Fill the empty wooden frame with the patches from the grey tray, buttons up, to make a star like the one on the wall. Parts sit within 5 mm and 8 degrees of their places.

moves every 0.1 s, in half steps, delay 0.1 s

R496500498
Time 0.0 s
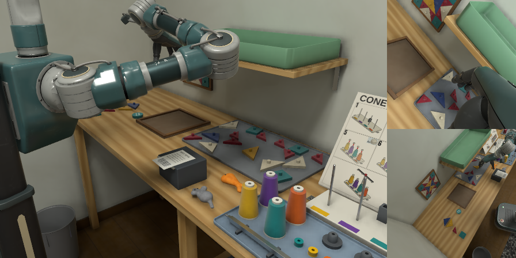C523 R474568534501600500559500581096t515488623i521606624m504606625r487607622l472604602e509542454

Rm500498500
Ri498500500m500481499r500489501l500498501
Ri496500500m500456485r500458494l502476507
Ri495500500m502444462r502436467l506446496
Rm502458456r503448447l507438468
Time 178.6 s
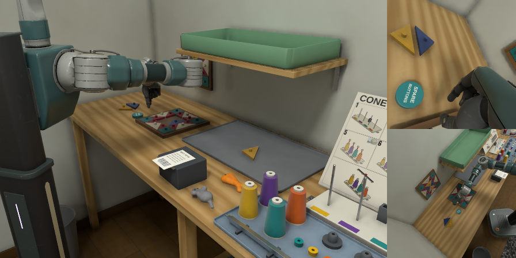C523 R440630624500600500506500600012t515528625i515565625m506544574r490541566l479540559e488571532

R390502588502506500500
R392506588502506500500
R401510579500504500500
R417512568500504500500
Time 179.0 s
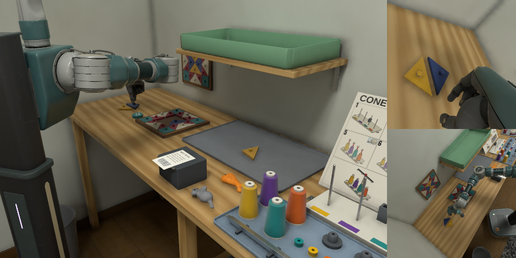C523 R419630643500600500510500599011t515528625i515565625m506543574r490541566l479540559e466572551

R437512551
R456512533502502500500
R475508518
R488504507
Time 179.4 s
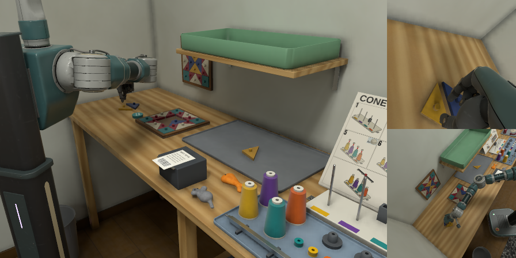C523 R405632654500600499512501599011t515528625i515565625m506543574r490541566l479540559e447574559

hold
hold
hold
hold
R502514498
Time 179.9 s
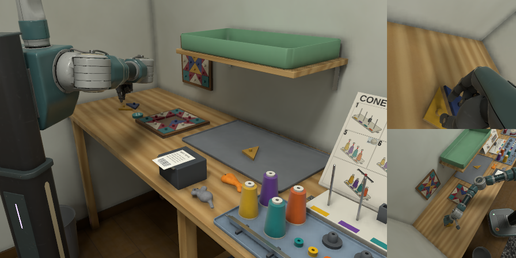C523 R404633656499600500512500599011t515528625i515565625m506543574r490541566l479540559e445574560

R506526498
R504534496e492514501
R500530496
R498522496
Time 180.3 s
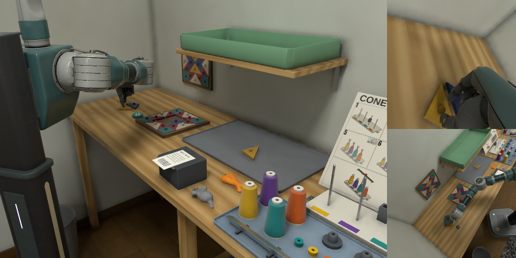C523 R405637656499600500512500599011t515528625i515565625m506543574r490541566l479540559e445576560

R498516496
R498508496
hold
hold
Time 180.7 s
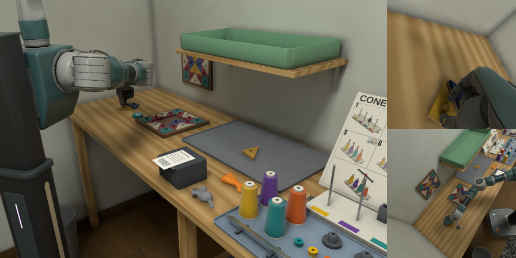C523 R405640656499600500512500599011t515528625i515565625m506543574r490541566l479540559e444577559

Rt501505499i500498500
Rt500507499i500495500
Rt500506500
Rt500504500i500495500
Rt500503500i500495500
Rt500505500i501495500
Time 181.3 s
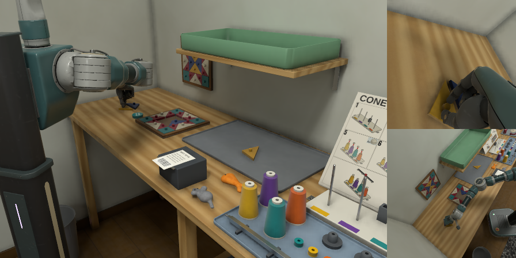C523 R405640656499600500512500599003t515534625i516561626m506543574r490541566l479540559e444577559

Rt500502499i500498499
Rt501506498i501494498m500500499r500500499l500500499
R498498496t501508497i501491497m500500497r500500497l500500497
R500482494i501492497
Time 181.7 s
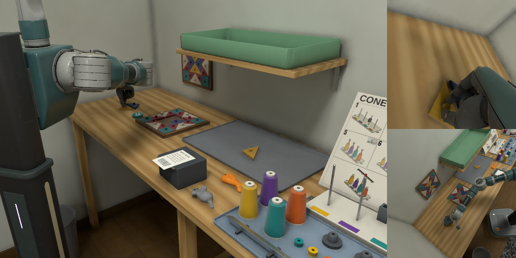C523 R405640656499600500512500599001t515535624i516559626m506544574r490541566l479540559e444577559

R507464491t501509497i502491497m500500497r500500497
R528446476m500500497r500500497l501501498
R551442458m500500497l501501498
R580456440m500500497r500500497l501501498
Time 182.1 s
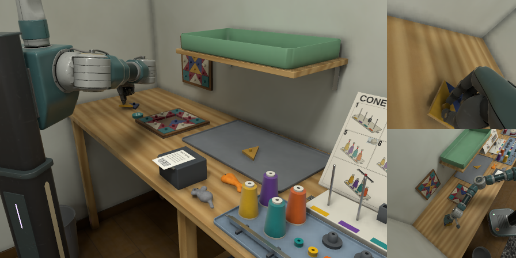C523 R407634654500600500512500599000t515536624i516558625m506544570r490540562l479540556e449574559

R599480427m500500497l500500498e616492443
R609496420500502498500t501508498m500500497r500501497l500500498e615496432
R609498420e609496422
R609502420m500500497r500501498l500501498e598500417
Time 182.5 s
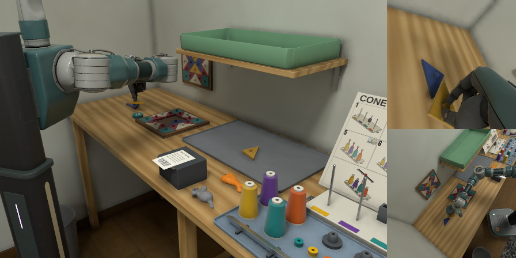C523 R426628641500600501513499599000t515536624i517558625m506544566r490541559l479541553e471571548

R609502420e592500409
R609502420e583500404
R607502420m500501499r499501499e575496400
R605506422e563496403
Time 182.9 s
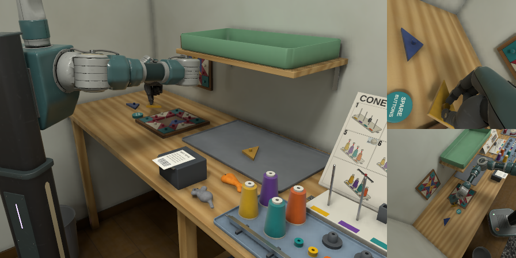C523 R448628625500600501513499599000t515536624i517558625m506544564r490541557l478541552e490570530

R599510427e552496408
R586512436e538496421
R570512447
R547510462
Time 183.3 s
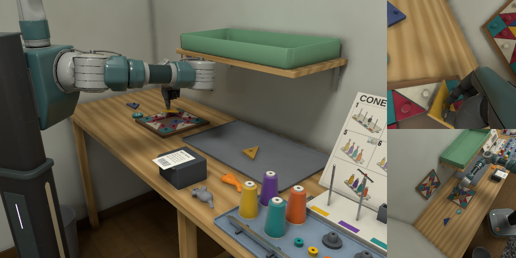C523 R469630611500600500513500599001t515536624i517558625m506545563r490542556l478542551e501568511

R530508476
R513504487
hold
hold
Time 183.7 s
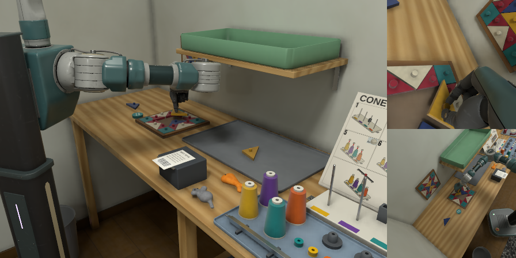C523 R477631605500600500513500599001t515536624i517558625m506545563r490542556l478542551e504568504

hold
R498508496500504500500
R499514492500506500500
R499518492
R498516496
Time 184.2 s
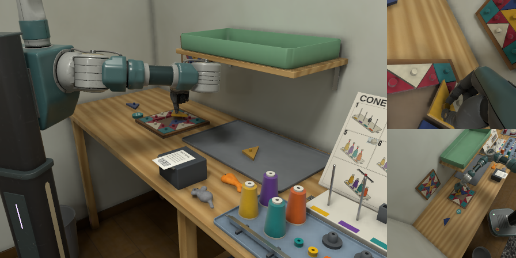C523 R477632605500600500515500599001t515536624i517558625m506545563r490542556l478542551e504569503

R496516498
R496514498t502509497i500492497r500501499
R496512498
R496510498
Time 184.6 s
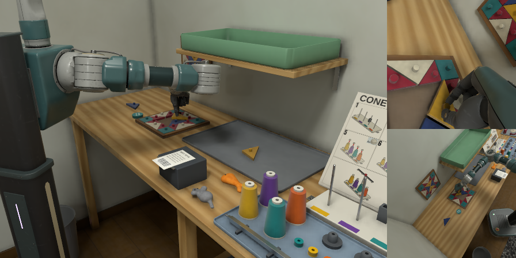C523 R477636604500600500516500599001t515536624i516558625m506545563r490542556l478542551e504570503

R496510498
R498510498
R500506498
R504504498
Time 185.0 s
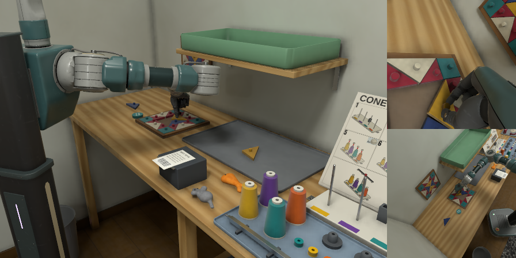C523 R477638604500600500516500599001t516536624i516558625m506545563r490543556l478542551e504571504

R502504498
R500506498
hold
hold
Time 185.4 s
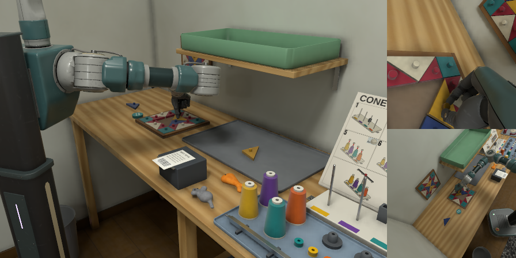C523 R478639604500600500516500599001t516536624i516558625m506545563r490543556l478542551e504571503

R496502498t501507498i501494498
Rt501505499i501496499m500500501r500500501l500500501
Rt500504499i500497499m500499503r500499502l500499502
Rt500502500i500498500m500500501r500500501l500500501
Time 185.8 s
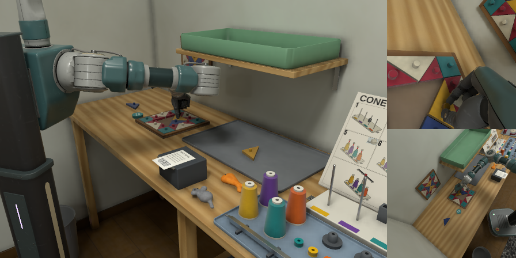C523 R478639605500600500516500599001t516535624i516558625m506545563r490543556l478542551e503571504

Rt500501500i500499500m500500499r500500499l500500499
Rt500499500i500501500
Ri500501499
Rt500498499i499502499
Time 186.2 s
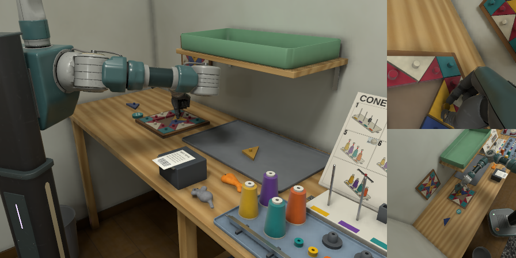C523 R478639605500600500516500599003t515534625i516560625m507545563r490542556l478541551e503571504

Rt500497500i499503500
Rt500494500i499505501m500499503r500500503l501499503
Rm500499507r500499504
Rt500497500i500503500r500497505l501498504
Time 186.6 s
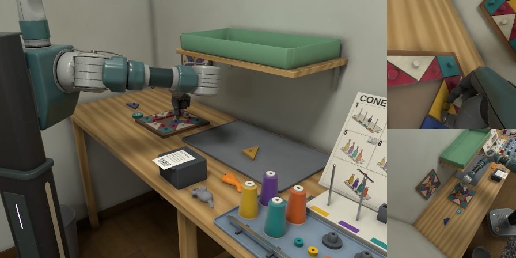C523 R478639605500600500516500599007t515531624i515563625m507544564r490542557l478541552e503571504

Rr500499505l500499504
Rm500500502r500499504l500499504
Rm500500502r500501503l500500504
R494492498m500500502r500500502l501500502
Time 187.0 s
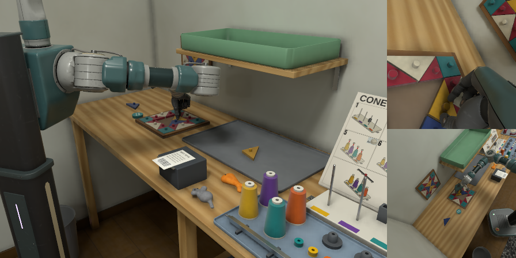C523 R478639605500600500516500599011t515528624i515566625m507543570r490540563l478539558e503571504

R492476503m500500502r500500502
R479460516500498500500m500500502
R457454537500496500500m499500502
R432462559500494500500e473494572
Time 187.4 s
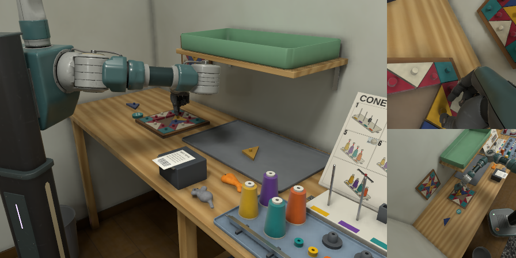C523 R476634607500600500515500599011t515528624i515566625m507543573r490540566l479539559e503570505

R413478578500492500500e459500593
R404492587500492500500e445508602
R400498589500490500500e435512603
R402500587500490500500e427512600
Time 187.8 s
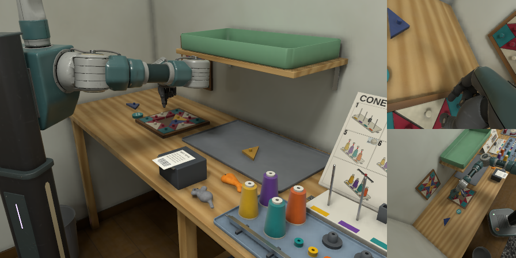C523 R462630621499600500511500599011t515528624i515566625m506543574r490540566l479539559e496569521

R402500587500490498500e419514594
R402500587502492498500e410510591
R402500587502492500500
R404502587502492500500
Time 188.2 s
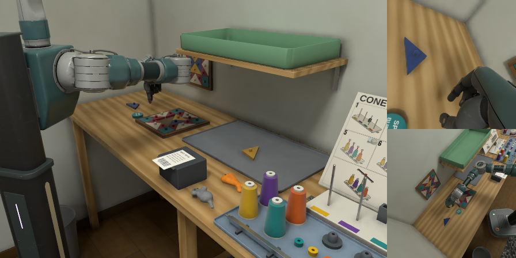C523 R440630641500600499503500600011t515528624i515566625m506543574r490540566l479539559e480570541

R408506583502490500500
R417512572500492500500
R430512559500494500500
R447510544502496500500
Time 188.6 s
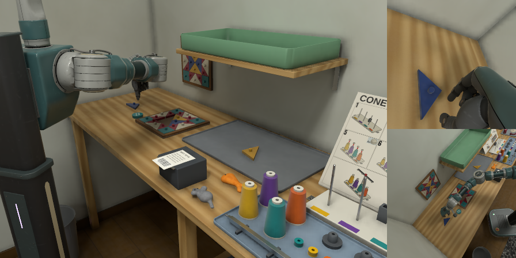C523 R425631656500600499498501600011t515528624i515566625m506543574r490540566l479539559e458572555

R464510527502496500500
R479506512
hold
hold
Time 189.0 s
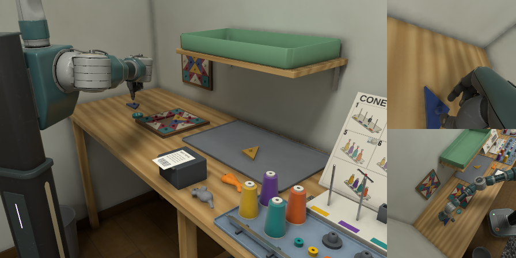C523 R416633664500600499495501600011t515528624i515566625m506543574r490540566l479539559e444573560

R498500494
hold
hold
R498512494
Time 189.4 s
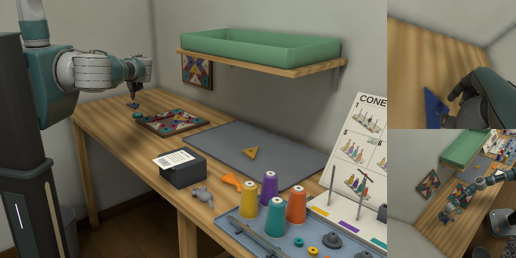C523 R416633664500600500495500600011t515528624i515566625m506543574r490540566l479539559e443573561

R500526496
R500534496
R498528494
R497520492
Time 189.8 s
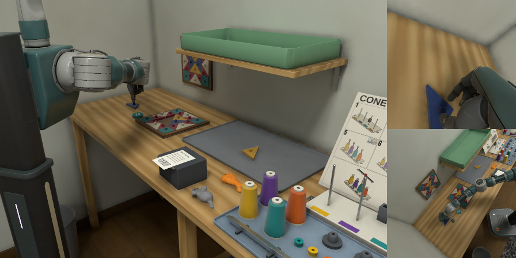C523 R417638665500600500495500600011t515528624i515566625m506543574r490540566l479539559e441575561

R497514490
hold
hold
hold
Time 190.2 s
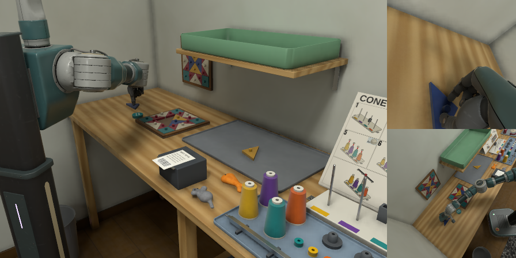C523 R417640665500600500495500600011t515528624i515566625m506543574r490540566l479539559e439577561

R497498492t500505500i500496500
hold
Ri500495500
Rt500501500i500498500
Rt500505498i501494498m500500499r500500499
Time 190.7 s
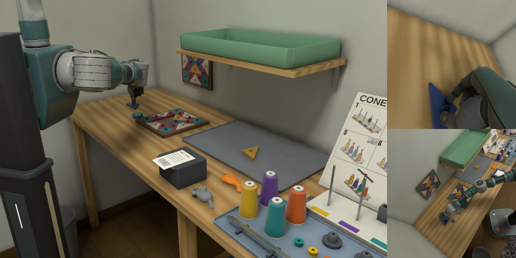C523 R417640665500600500495500600008t515531625i515564626m506543574r490540566l479539559e439577561

Rt500507498i501492498m500500497r500500497l500500497
R499490490t500508498i501492498
R499470488500502500500t501506498i501494498m500500497r500500497
R511450481500512500500t500504499i500496499m500500497r500500497l501501498e536474495
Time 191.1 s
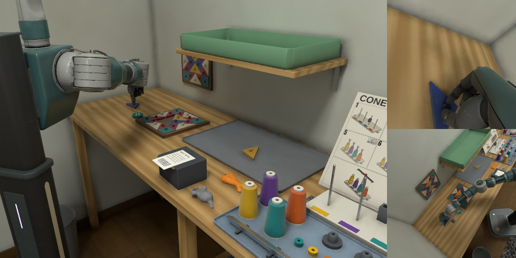C523 R417639665500600500495500600001t515535623i516559625m506543571r490540563l479539557e439577561

R523440464500526500500t500501500i500498500m500500497l501501498
R544448443500542500500i500499500r500501498l500501498
R559468424500556500500t500502499i500498499m500501498
R570488413500564500500t500504499i500497499
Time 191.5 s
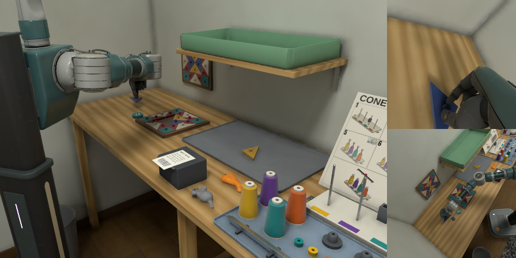C523 R423629657500600500516500599002t515534624i516559625m506543568r490541560l479540554e453570558

R572498409498568500500t500505499i500496499m500501498r500501499l500500499e570496465
R572502409498570500500t501506499i501495499r500501498e560496466
R572502409498572500500i501494498m500500498l500501498
R574502408498570500500m500500497r500501498
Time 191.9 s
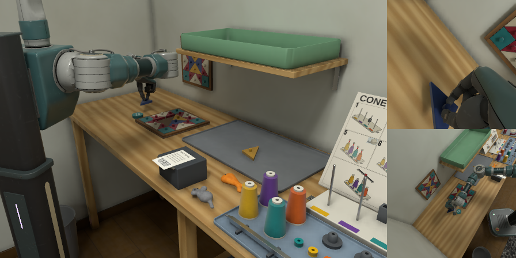C523 R438628639500600501559499581001t515535624i516559625m506545566r490542559l478541553e469567550

R573502406498570500500t500507498i501493498r499501498l500501498
R574506408496570500500
R570510411496568500500e536514465
R564512419496564500500e532510468
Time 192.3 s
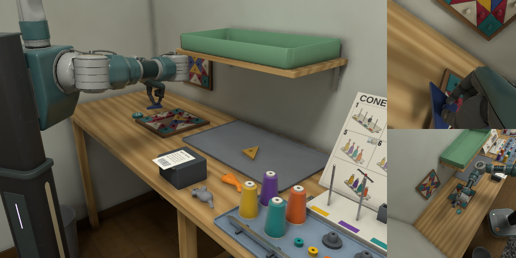C523 R454629622500600501590500544001t515535624i516558625m506545563r490543557l478542551e478569543

R555514430498554500500
R542516445498542500500
R527512460498530500500
R514506475498518500500
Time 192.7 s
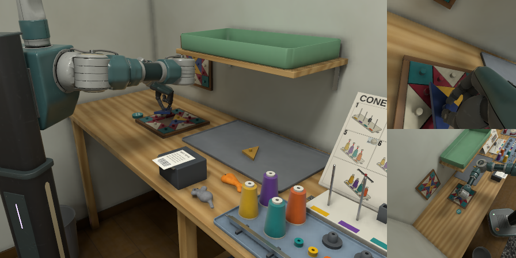C523 R465631609500600501599500511001t515535624i516558625m506545563r490543556l478542551e484571537

R505504488
hold
hold
hold
R496506496500504500500
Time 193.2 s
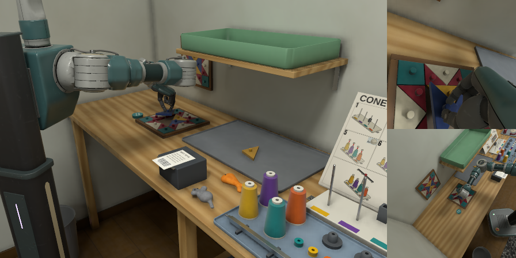C523 R466632607500600500600500505001t515535624i516558625m506545563r490543556l478542551e485572536

R498512494500508500500
R498516496
R498516498
R498516498
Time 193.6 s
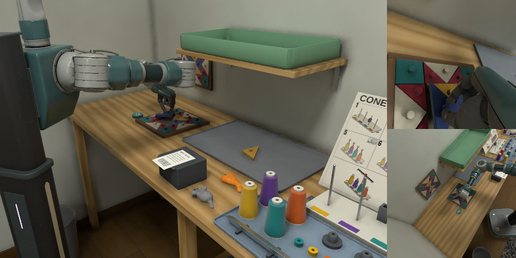C523 R466633606500600500600500502001t515535624i516558625m506545563r490543556l478542551e485573536

R498514498
R498510498
R496510498
R496510498
